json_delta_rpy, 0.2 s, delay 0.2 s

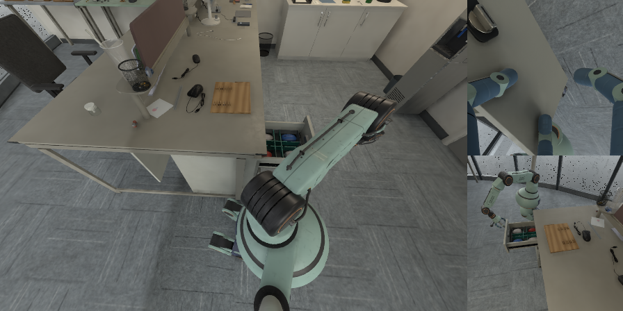R -290 -493 92, 42 13 -90, -69 69 -22, 72, tips 0 -43 147, 38 22 146, -38 22 147. Base. Head -69 57. Camera 9 144 845, 20 -51 -84, -93 -36 0

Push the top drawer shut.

{"arm": {"position": {"x": 41.1, "y": 13.2, "z": 0.2}, "grip": 0.52}}
